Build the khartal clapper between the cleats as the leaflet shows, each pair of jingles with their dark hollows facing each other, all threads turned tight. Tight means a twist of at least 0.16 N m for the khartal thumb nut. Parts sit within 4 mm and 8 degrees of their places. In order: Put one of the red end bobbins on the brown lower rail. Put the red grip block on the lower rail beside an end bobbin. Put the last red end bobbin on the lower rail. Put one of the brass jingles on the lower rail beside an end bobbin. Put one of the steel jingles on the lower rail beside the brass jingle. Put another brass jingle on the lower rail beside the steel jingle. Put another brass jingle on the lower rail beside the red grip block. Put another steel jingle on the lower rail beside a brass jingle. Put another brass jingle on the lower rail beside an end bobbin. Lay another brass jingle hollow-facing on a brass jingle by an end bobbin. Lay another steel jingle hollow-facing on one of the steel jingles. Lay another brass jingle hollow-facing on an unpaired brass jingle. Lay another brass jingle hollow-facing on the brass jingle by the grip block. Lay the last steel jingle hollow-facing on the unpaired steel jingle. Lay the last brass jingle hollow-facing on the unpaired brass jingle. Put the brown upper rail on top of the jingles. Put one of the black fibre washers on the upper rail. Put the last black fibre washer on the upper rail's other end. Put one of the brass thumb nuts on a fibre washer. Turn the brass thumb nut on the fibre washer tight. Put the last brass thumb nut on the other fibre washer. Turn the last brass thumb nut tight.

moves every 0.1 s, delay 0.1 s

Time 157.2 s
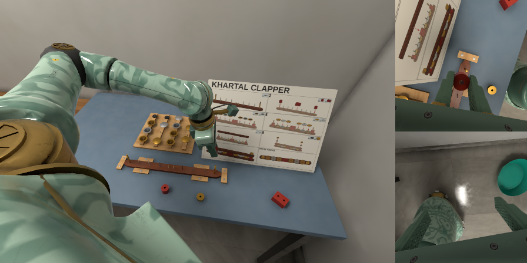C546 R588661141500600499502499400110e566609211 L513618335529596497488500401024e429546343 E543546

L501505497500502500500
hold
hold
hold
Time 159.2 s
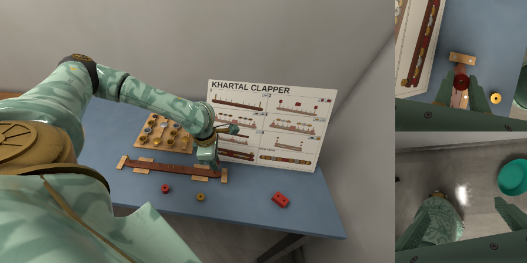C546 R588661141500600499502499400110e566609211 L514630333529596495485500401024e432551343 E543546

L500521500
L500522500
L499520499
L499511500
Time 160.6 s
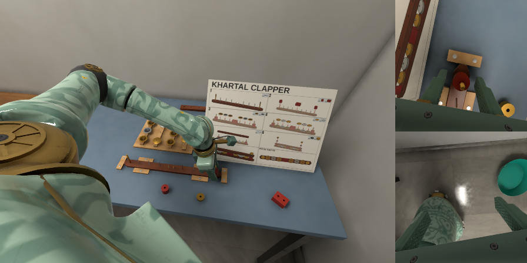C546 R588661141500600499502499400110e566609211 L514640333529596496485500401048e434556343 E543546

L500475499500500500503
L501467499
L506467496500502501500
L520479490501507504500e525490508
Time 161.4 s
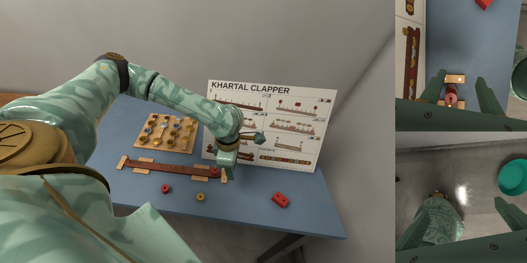C546 R588661141500600499502499400110e566609211 L531628324518598493464500407051e455551346 E543546

L541507480503516506500
L541507480503515506500
L541507480504515506500
L540508480505516505500
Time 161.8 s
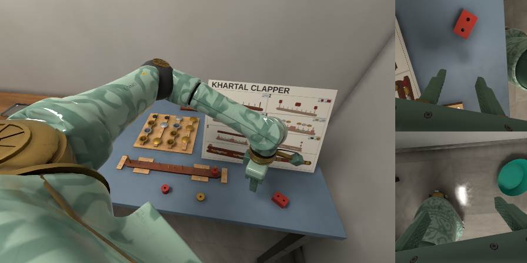C546 R588661141500600499502499400110e566609211 L549631316507600495443500418051e481554341 E543546

L539509481504515505500
L534508484504512504500
L526506488504510502500
L514503494502506501500
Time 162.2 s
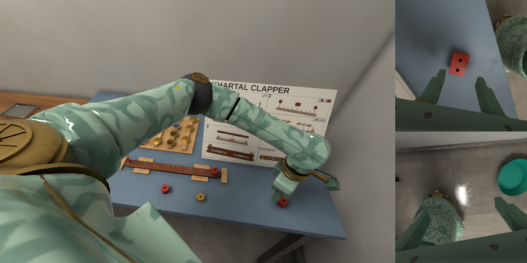C546 R588661142500600499502499400110e566609212 L564635309500600500428500431051e499557331 E543546

hold
hold
hold
L500509501
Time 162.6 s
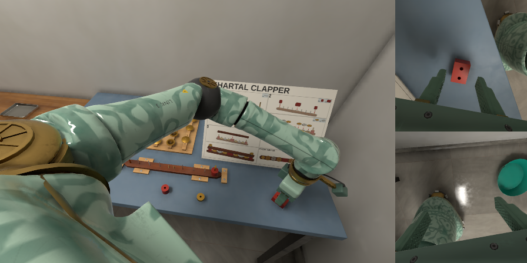C546 R588661141500600499502499400110e566609211 L565635308500600500426500432051e501557330 E543546

L500518501500499499500
L499521501
L499518501
L500510500
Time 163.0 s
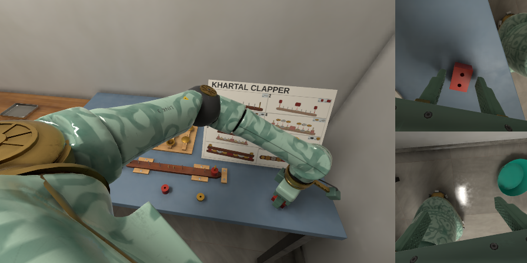C546 R588661141500600499502499400110e566609211 L565643309500600500427500432051e500562328 E543546

L500503500
hold
hold
L499500500500500500460
L500500500500500500460
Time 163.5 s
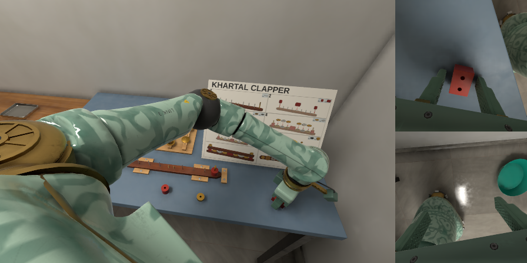C546 R588661141500600499502499400110e566609211 L565644309500600500427500432051e500563328 E543546

L500499500500500500460
L500499499500500500490
L499499500500500500490
L499500500500500500490
hold
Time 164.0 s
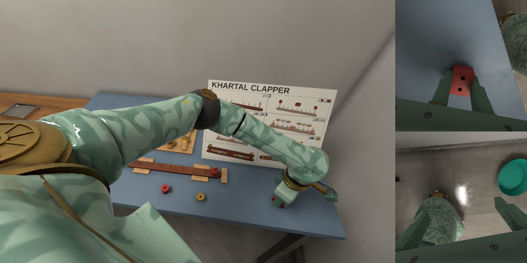C546 R588661141500600499502499400110e566609211 L565644309500600500427500432030e500563328 E543546

hold
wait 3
L500486500
L499474500e499480508
L490469502500498500500e492476514
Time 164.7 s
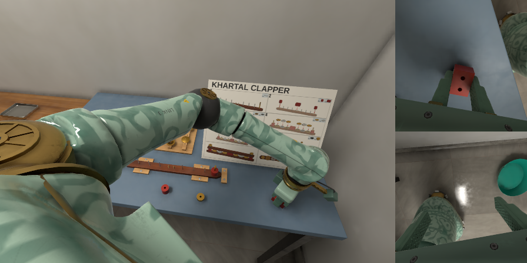C546 R588661141500600499502499400110e566609211 L565640309501600500427501432030e500559330 E543546

L480471505500496501500
L467478511500493501500
L456487514500490501500
L451491516499489500500
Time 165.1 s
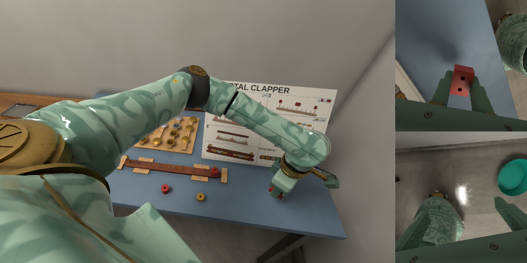C546 R588661141500600499502499400110e566609211 L555629312501600501433501426030e488551339 E543546

L451491516499490500500
L450492516500490501500
L450493515500490501500
L450494515500490501500
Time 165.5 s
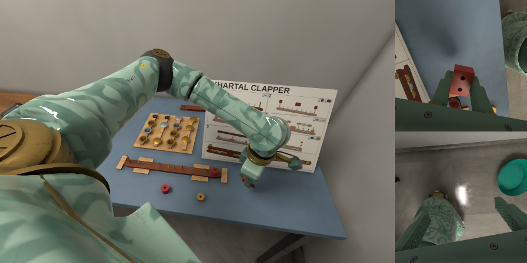C546 R588661141500600499502499400110e566609211 L534626319501600501445501416030e467546346 E543546

L450496516500490501500
L450497517499489501500
L450499517499489501500
L449500516500490501500
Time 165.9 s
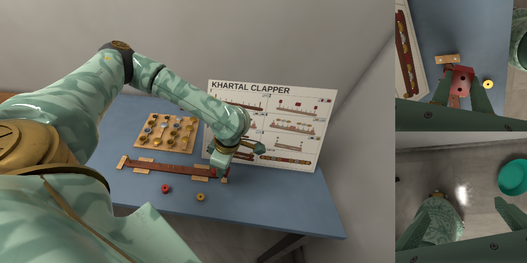C546 R588661141500600499502499400110e566609211 L512624326501600500459500409030e444544347 E543546

L449501516500490501500
L450502516500489501500
L450503516500489501500
L451504516500490500500
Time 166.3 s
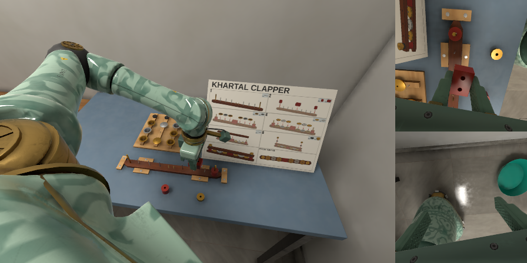C546 R588661141500600499502499400110e566609211 L491624333501600500474500404030e421544340 E543546

L454506515500491500500
L468514510500493501500
L483520506
L493514502501499501500
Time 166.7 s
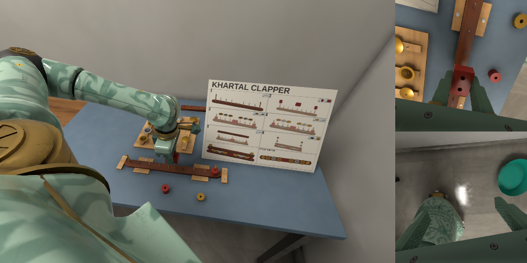C546 R588661141500600499502499400110e566609212 L475629338500600500485500401030e410544333 E543546

L498504500
hold
hold
L501508500
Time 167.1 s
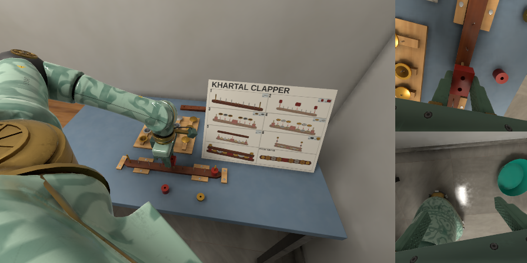C546 R588661141500600499502499400110e566609212 L474631339500600501486501401030e409544333 E543546

L500516500
L500515500
L500511499
L500511499
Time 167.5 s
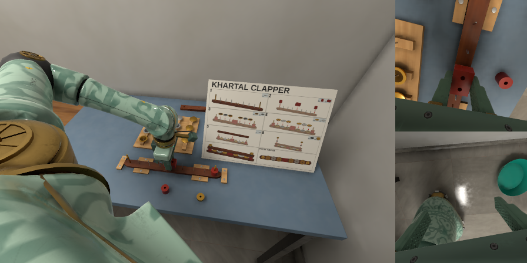C546 R588661141500600499502499400110e566609211 L474637338500600501486501401030e412546334 E543546

L499511500
L500507500
hold
hold
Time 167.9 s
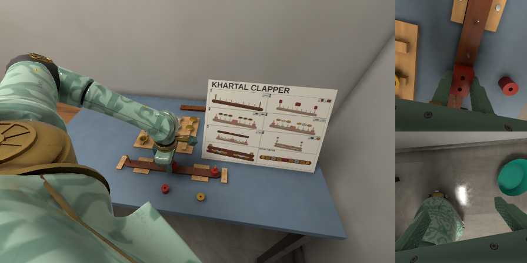C546 R588661141500600499502499400110e566609211 L474641338500600501486501401030e413547335 E543546

hold
L500499500499500500521
hold
hold
L499500499
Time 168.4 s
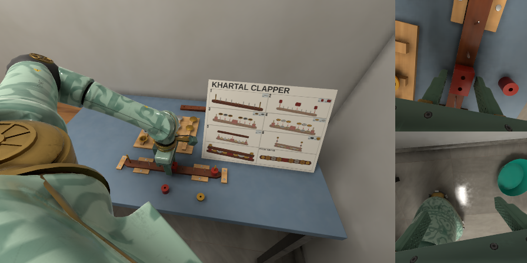C546 R588661141500600499502499400110e566609211 L474641338500600500486500401051e413547335 E543546

hold
hold
hold
L500488500500500500497
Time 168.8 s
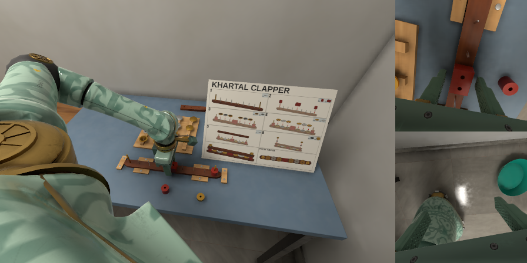C546 R588661141500600499502499400110e566609211 L473641338500600500486500401051e413547335 E543546

L500475500
L500467498
L499467494
L496479479500500500500
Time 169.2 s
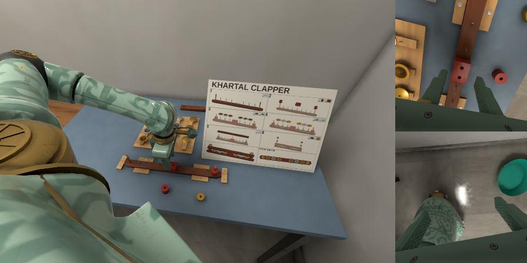C546 R588661141500600499502499400110e566609211 L473628337500600500486500401048e408543332 E543546

L494493463
L493504456
L494512460
L496519474
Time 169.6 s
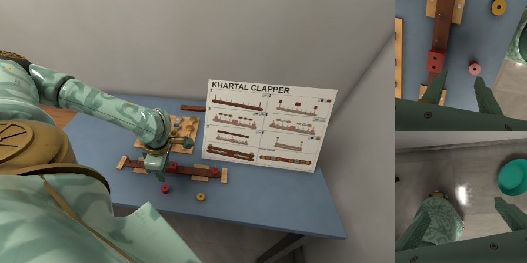C546 R588661142500600499502499400110e566609212 L471629321500600500486500401048e406544330 E543546

L498522489
L499514497
L500505499
hold
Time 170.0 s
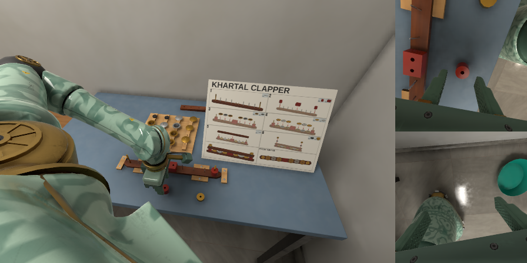C546 R588661141500600499502499400110e566609211 L470635318500600500486500401048e408546332 E543546

L500499500
L500500500e502497502
L501507499
L502515499
